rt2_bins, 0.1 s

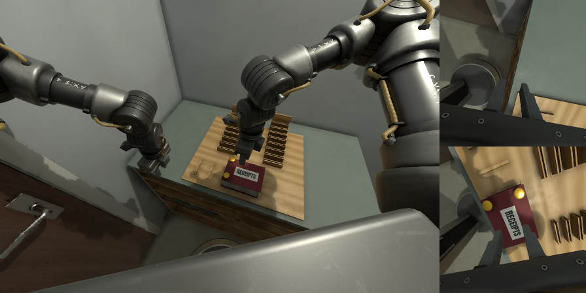R 404 -156 174, 0 -1 -100, 80 -60 0, 35. L 451 160 110, 7 12 -99, 87 -50 0, 26. Base. Camera 125 -14 610, 62 -11 -78, -18 -98 0

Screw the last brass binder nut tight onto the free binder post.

1 128 128 128 128 128 128 173 128 128 128 128 128 128 195 128 128 128
